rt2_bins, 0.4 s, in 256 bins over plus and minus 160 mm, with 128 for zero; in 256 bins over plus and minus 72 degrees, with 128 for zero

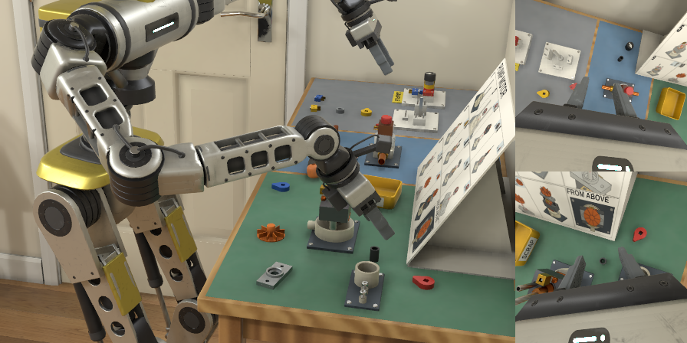R 589 -93 79, 42 39 -82, 68 -73 0, 61. L 428 443 187, 53 13 -84, 24 -97 0, 44. Base. Camera 944 -1324 753, -39 82 -42, 90 43 1

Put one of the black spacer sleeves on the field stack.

0 127 130 101 127 128 129 193 128 128 128 128 128 128 154 128 128 128
